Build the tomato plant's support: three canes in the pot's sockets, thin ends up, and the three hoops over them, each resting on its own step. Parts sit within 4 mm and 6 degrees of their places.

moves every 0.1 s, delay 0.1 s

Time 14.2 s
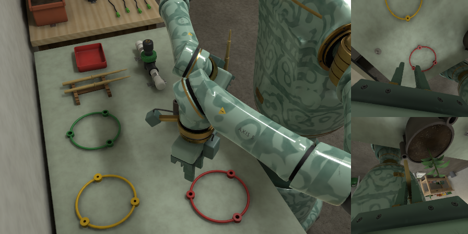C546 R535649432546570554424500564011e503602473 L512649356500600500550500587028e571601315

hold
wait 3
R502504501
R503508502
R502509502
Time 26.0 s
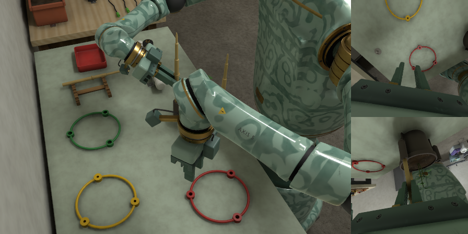C546 R504654437581557485517501598011e498624506 L512649356500600500550500587028e571601315

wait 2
R500507501
R500516501
R501520500
R500519500
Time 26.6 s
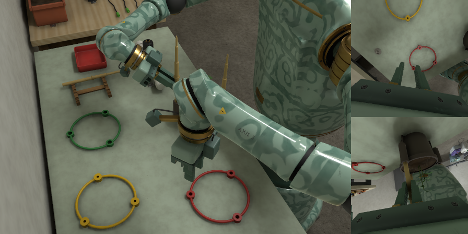C546 R504658437581557485517501598011e499625506 L512649356500600500550500587028e571601315

R500515500
R501511500
R501507501
R500504501500500500517
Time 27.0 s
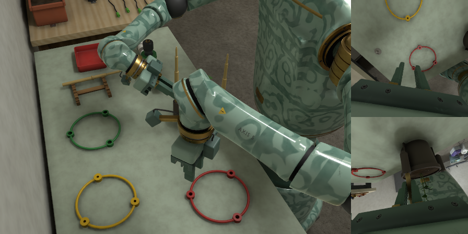C546 R504665437581557485517501598011e499628505 L512649356500600500550500587028e571601315

R500502500
R501500500
hold
hold
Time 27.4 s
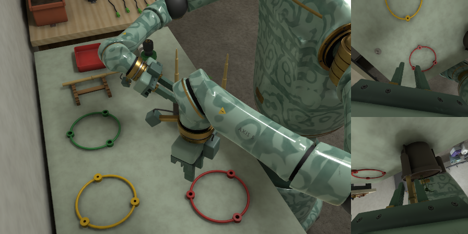C546 R504666437581557485517501598028e500629505 L512649356500600500550500587028e571601315

hold
hold
R491493502
R482488504500500501500
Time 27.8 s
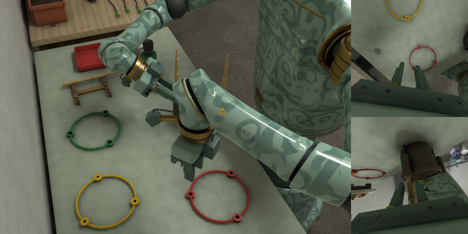C546 R504666437581557485517501598028e500629505 L512649356500600500550500587028e571601315

R475491509500499505500
R470496516501497510500
R463504524503494517500
R457511529503492524500
